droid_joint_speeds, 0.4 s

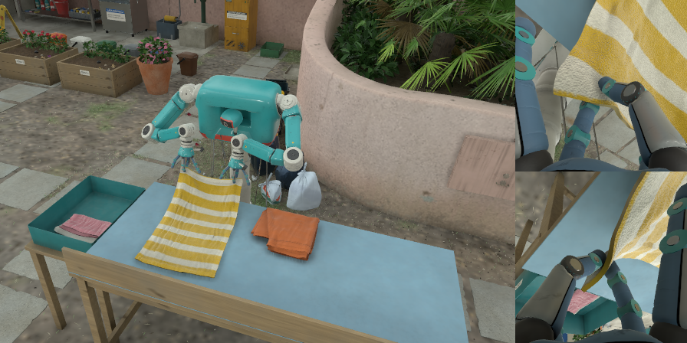R joints 20 42 -43 144 34 -112 72, 320 -229 941, 24 0 -97, 97 -5 24, 0, tips 0 -3 124, 82 0 120, 0 9 126, -76 0 122. L joints 58 28 -76 126 46 -99 -79, 338 51 939, 23 -3 -97, 97 -4 23, 0, tips 0 5 124, 76 0 122, 0 -5 126, -75 0 122. Torso joints 548. Base. Camera 1971 524 2095, -82 -18 -54, -24 97 5

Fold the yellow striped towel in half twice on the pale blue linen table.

[0.43, 0.26, 0.16, 0.07, 0.83, -0.07, 0.34, 1.00, 0.000, 0.000, 0.000, 0.000, 0.000, 0.000, 0.000, 0.000, 0.000, 0.000, 0.000, 0.000, 0.23, -0.06, 0.29, -0.06, 0.53, -0.14, -0.01, 1.00, 0.000, 0.000, 0.000, 0.000, 0.000, 0.000, 0.000, 0.000, 0.000, 0.000, 0.000, 0.000, -0.002, 0.000, 0.000, 0.000]
